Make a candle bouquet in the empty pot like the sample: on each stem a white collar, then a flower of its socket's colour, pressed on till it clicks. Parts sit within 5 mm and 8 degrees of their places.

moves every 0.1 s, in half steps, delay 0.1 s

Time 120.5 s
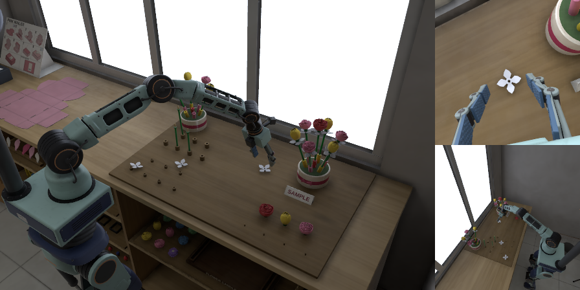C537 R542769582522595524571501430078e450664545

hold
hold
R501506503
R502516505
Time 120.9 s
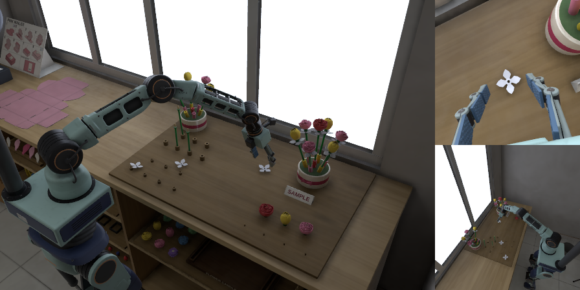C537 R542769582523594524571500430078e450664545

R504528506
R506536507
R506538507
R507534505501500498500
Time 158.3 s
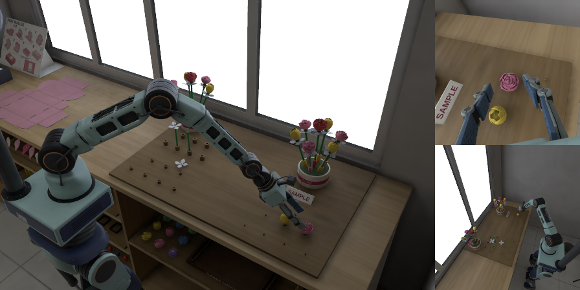C537 R564765496561579496493500400064e459648501

R513534499
R520542497
R520544497
R516538497
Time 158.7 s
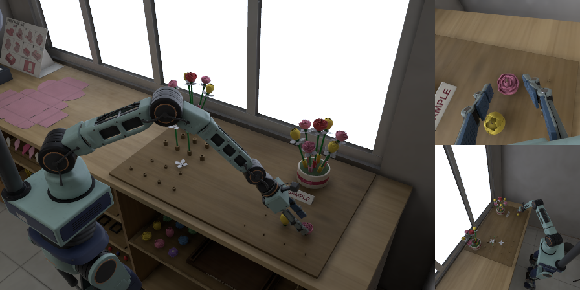C537 R568774496560580496493500400064e463657500

R511528500
R506516500
hold
R500502500
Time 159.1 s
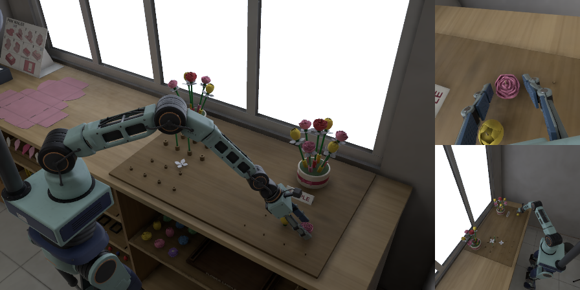C537 R570778496561579496493500400064e464661500

R500502500500502500479
hold
R500500500
hold
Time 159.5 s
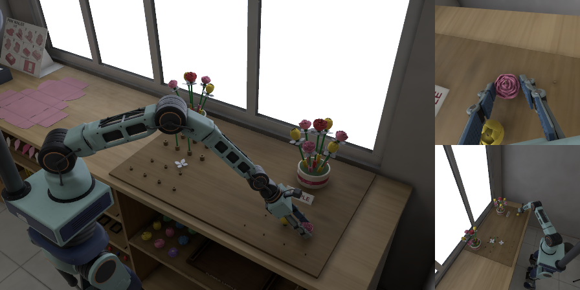C537 R570778496561579495492500400046e464661501

hold
hold
R500492500500500500492
R499480502
R495466507500498500500
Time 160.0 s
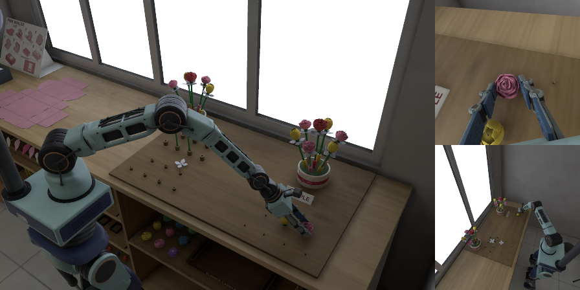C537 R570776496561579495492500400045e464660501

R489458517500494500504
R478454536500490500500
R467456554500486500500
R456460571500480500500
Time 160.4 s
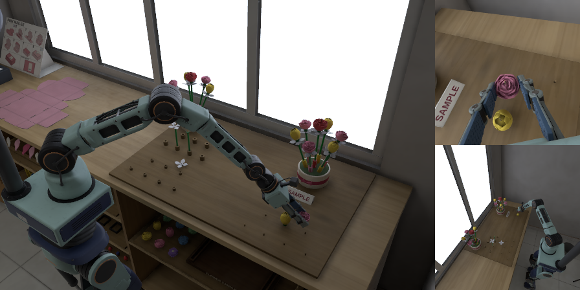C537 R564765505561579501501500400045e460649502

R448464581500478500500
R441466582502478501500
R440468580501478503500
R440470580499476502500
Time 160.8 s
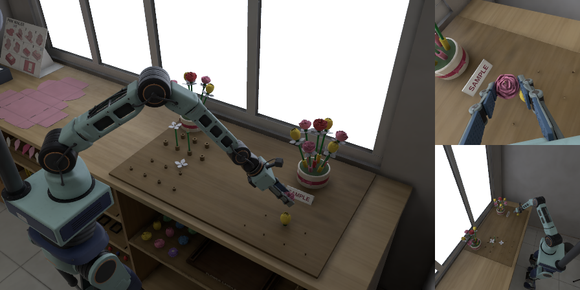C537 R551758523560579511518500402045e453637505

R437472581499476502500
R435472580500476500500
R435474580502476501500
R434476578502478501500
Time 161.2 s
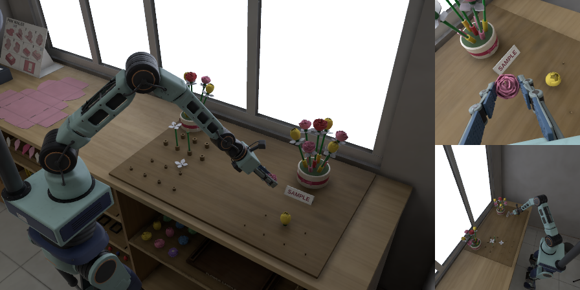C537 R538752538558579521534500406045e445628507

R432476577502478501500
R430476578499476502500
R432476579499476502500
R430478578500476500500
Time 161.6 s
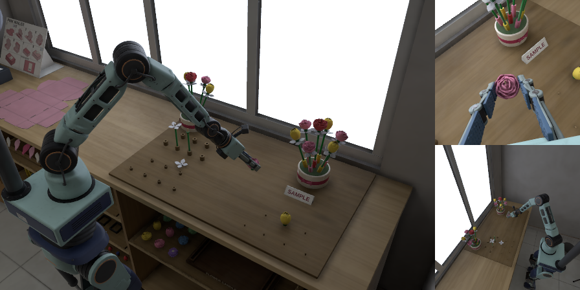C537 R523747555553579530549500413045e438621510

R427480579500476500500
R429482574502478501500
R429482574502478501500
R429482574500478500500
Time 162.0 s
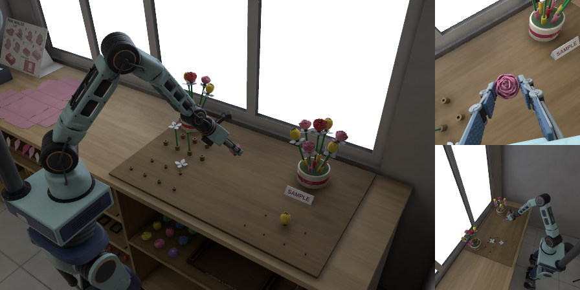C537 R507743571547579540564501423045e431617513

R426482577499476502500
R425484572499476502500
R425486572502476501500
R423486573502478501500
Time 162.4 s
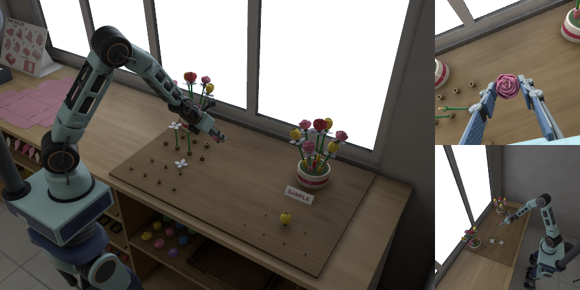C537 R488739589538579548578501437045e426614516

R423486573500478500500
R422488571500476500500
R420490570500476500500
R420490570502476501500
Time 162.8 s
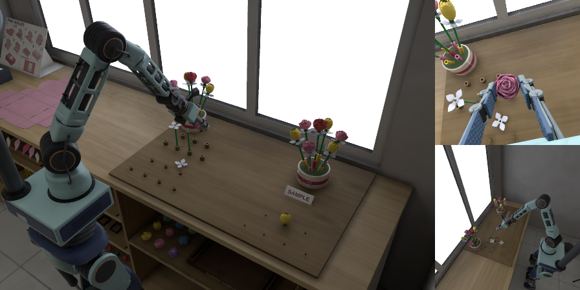C537 R470736605530579554587500452045e421612520

R418492569502478501500
R419496566499478502500
R422500560500478500500
R431510551500480500500
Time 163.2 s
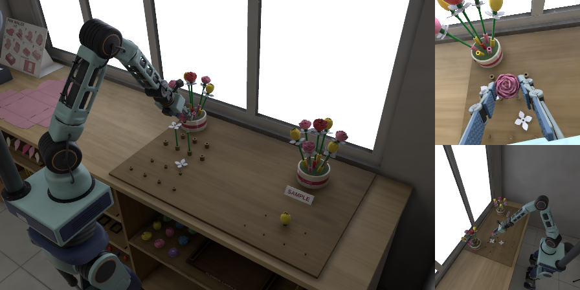C537 R455735617521579557594500465045e418612526

R449518538502486501500
R473520520502492501500
R489518507
R497510501
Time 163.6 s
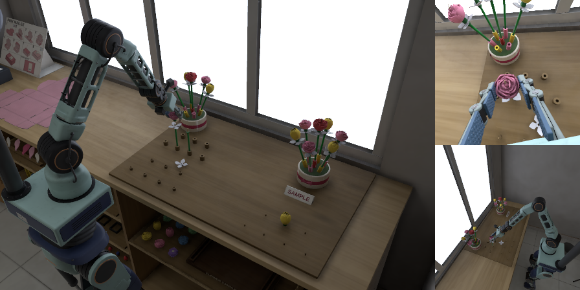C537 R447739622517579559596501472045e418614531

hold
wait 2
R500502500
R500506500e495502509
R498510499
